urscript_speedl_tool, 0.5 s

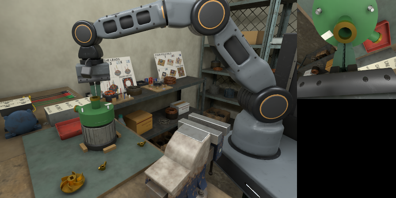R -177 173 525, 0 100 -1, -94 0 -34, 2. Base. Camera 1259, -1 34 94, 100 2 0

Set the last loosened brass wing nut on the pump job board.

speedl(in_tool([0.000, 0.000, -0.003, 0.01, 0.00, -2.09]), a=5)
rq_move(247)
set_base([0.000, 0.000, 0.000])
